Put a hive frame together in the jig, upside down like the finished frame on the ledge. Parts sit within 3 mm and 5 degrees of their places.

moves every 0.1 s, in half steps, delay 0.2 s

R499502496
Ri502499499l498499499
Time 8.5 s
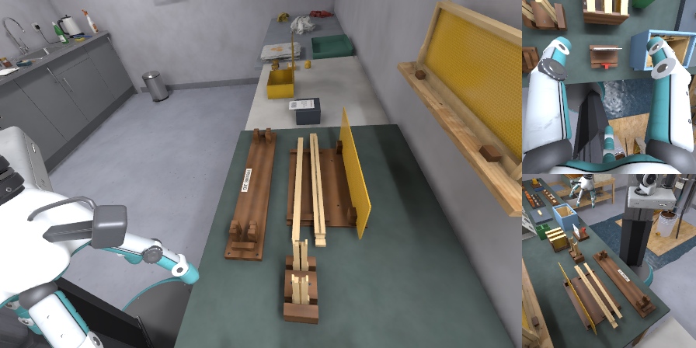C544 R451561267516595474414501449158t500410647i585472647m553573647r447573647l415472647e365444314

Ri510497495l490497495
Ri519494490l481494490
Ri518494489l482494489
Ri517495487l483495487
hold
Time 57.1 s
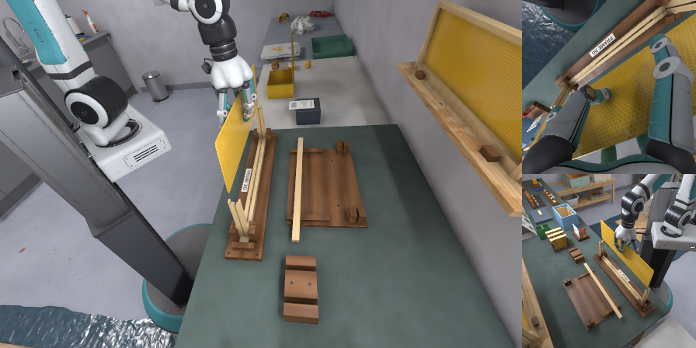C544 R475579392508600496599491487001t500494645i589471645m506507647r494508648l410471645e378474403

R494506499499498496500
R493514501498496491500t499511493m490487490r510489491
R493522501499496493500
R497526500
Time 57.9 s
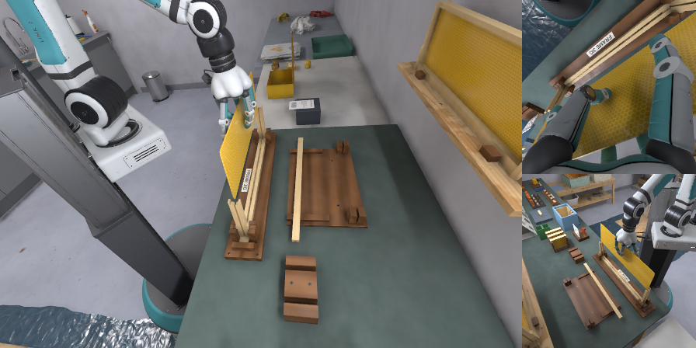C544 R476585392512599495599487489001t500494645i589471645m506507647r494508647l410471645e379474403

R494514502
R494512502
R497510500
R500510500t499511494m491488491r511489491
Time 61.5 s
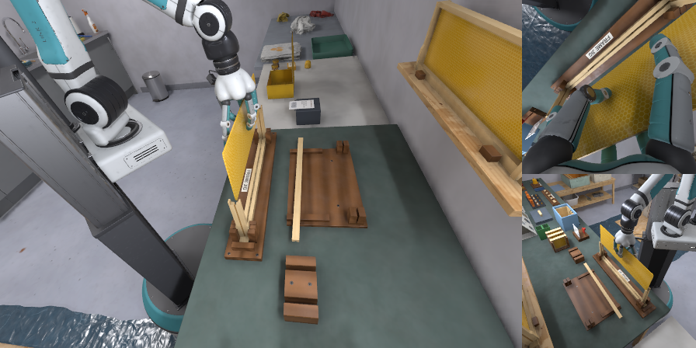C544 R476588392510599496598489484001t500493645i589471645m507507647r495507647l410471645e382474402

R497510500
R500510500
R500508500
hold
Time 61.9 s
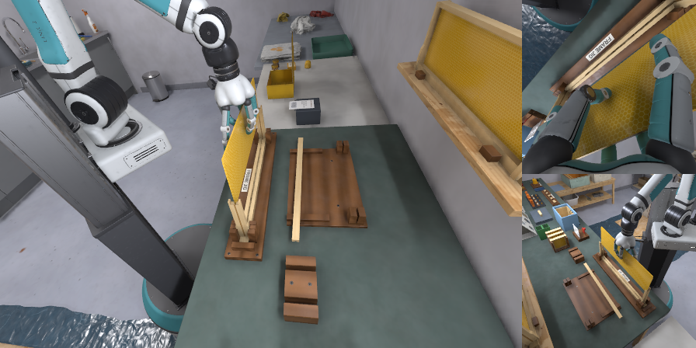C544 R475591392510599496598489484001t500493645i589471645m507507647r495507647l410471645e383474402

hold
hold
R500512497502500499500
R501530494504500499500
R499552496506500501500
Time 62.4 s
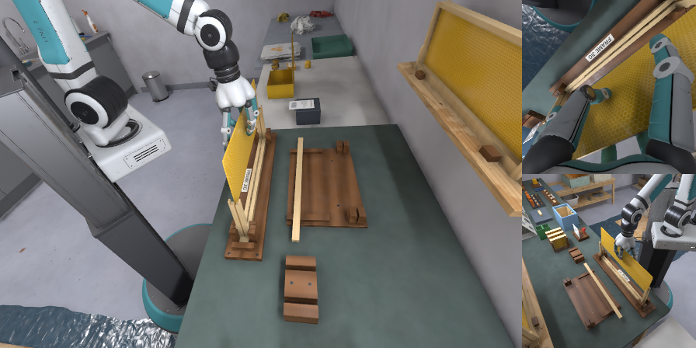C544 R475592392511599496598489484001t500493645i589471645m507507647r495507647l410471645e384474402

R499566496t501510494m492489492r512488489
R500574497502502499500
R499576498
R497564500
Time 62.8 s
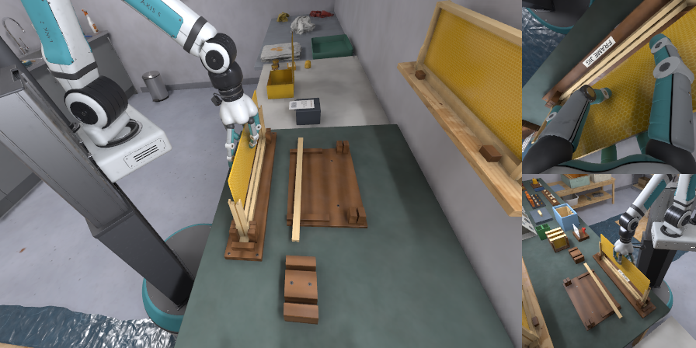C544 R475608391511599499598490482001t500493645i589471645m507507647r495507647l410471645e394476401

R498546501
R498530501
R499520498t501508496m494492495r509491492
R499512498t500503499m498497499r503497498
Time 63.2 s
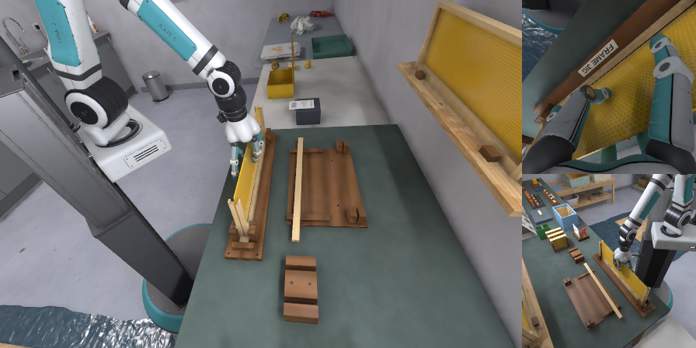C544 R475618391511599499598489482001t500493645i589471645m507507647r495507647l410471645e403478400

Rt500500499m500500499r500501500
Rt500499500m500500499
Rm500500499r500500499
Rt500499500m500500499r499500500
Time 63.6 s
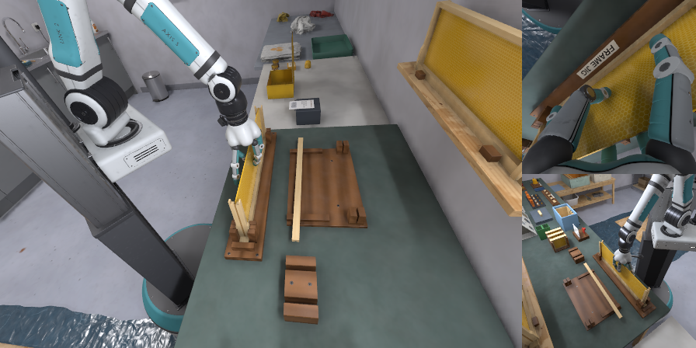C544 R475619391511599499598489482005t500492646i589471645m508508648r494509647l410471645e404479399

Rt500497500m501502500r498502500
Rt500492500i508497496m503505500r497504500l492497496
R497486500t500492500i513496492m502505499r497504499l487495492
R496468501t500495500i513496492l487495492
R493444501t500499501i513496491l487496491
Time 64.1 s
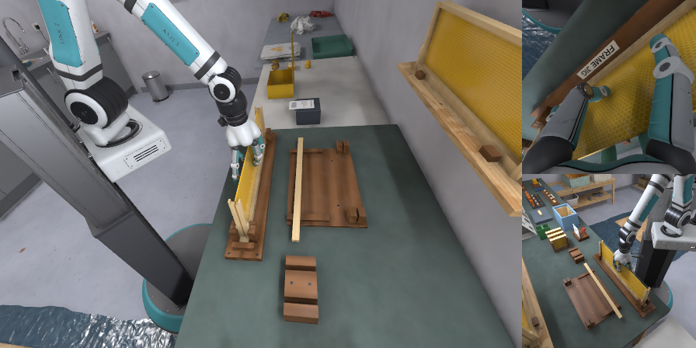C544 R475618391511599499598489482014t500485646i595469642m510512647r491512647l404469642e403479400

R492422499m500501500l489497491
R496412498i507498495l492498493
R507416496500498503500t500499500i506498496m500501500r499501500
R540446492499498506500t500495500i505499496m503504500r497504500
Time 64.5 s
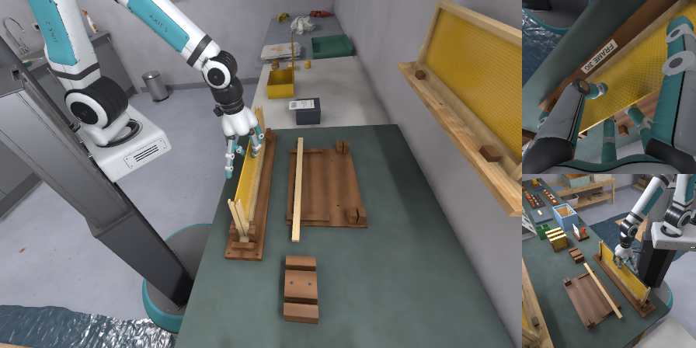C544 R474606391511599499598489482017t500484647i607465634m510513646r490513646l391465633e390475401

R577482486501498507500t500492500m504506500r495506500l499499499
R595508483501498510500i501500499
R600516482501498510500i502499497
R589526485501498507500
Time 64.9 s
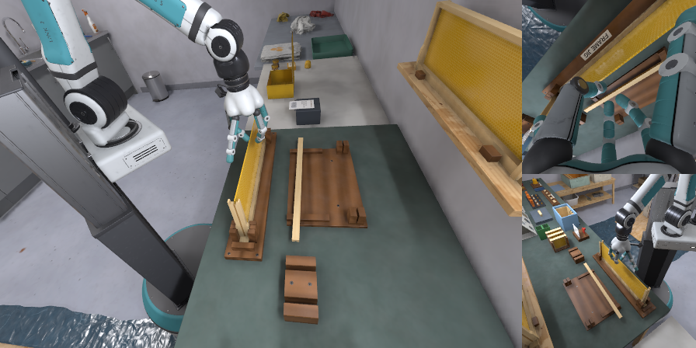C544 R488597389506600499599494484030t500477647i611464631m513518646r486518646l388463629e400478400

R578540487501498504500i503499497
R559558490500498503500i502499498
R542570494
R527576495500500500500i503499497
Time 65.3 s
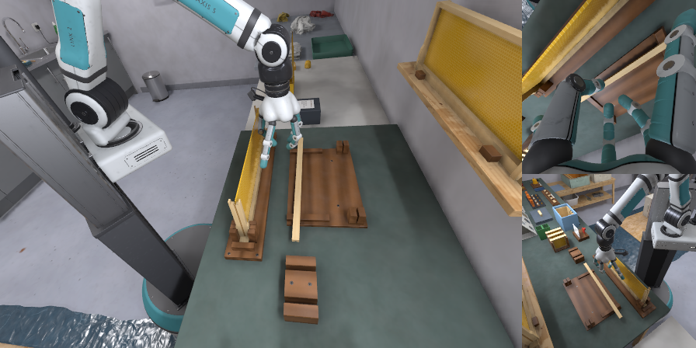C544 R504604386500600500599499485033t500476647i610464632m514519646r485520646l388463629e421487397

R517574496
R512564498
R507550499i503499497
R504532499
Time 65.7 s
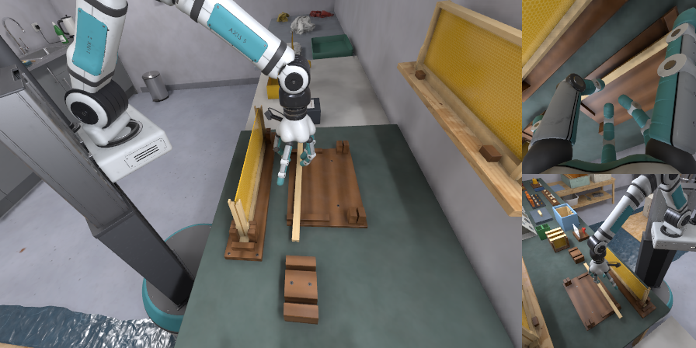C544 R510621386499600500599501486033t500476647i611464631m514520646r485520646l388463629e432496396

R502518499
R499508498
hold
hold
